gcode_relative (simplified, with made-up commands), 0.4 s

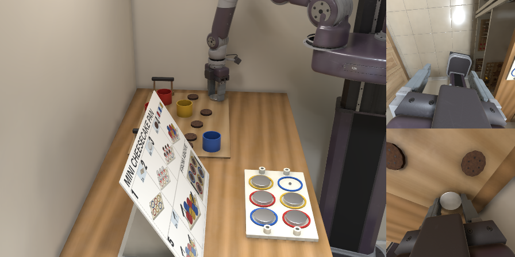R -108 -573 882, 0 0 -100, -60 -80 0, 50. L 441 211 1094, 0 0 -100, 0 -100 0, 94. Base. Camera 1437 -150 1594, -84 -28 -47, -32 95 0

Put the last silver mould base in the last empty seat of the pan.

T1 G91 G1 X16.1 Y8.2 Z31.9 A0.0 B0.0 C0.0 S44.0
T2 G91 G1 X-0.3 Y-0.1 Z0.2
